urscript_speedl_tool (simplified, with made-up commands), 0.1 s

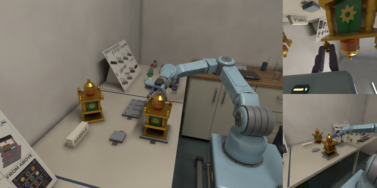R 68 431 799, -49 33 -81, 86 2 -51, 13. Base. Camera 590, 2 46 89, 100 -3 0

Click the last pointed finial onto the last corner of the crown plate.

speedl(in_tool([0.014, 0.003, 0.007, 0.00, 0.00, 0.00]), a=5)
rq_move(255)
set_base([0.000, 0.000, 0.00])
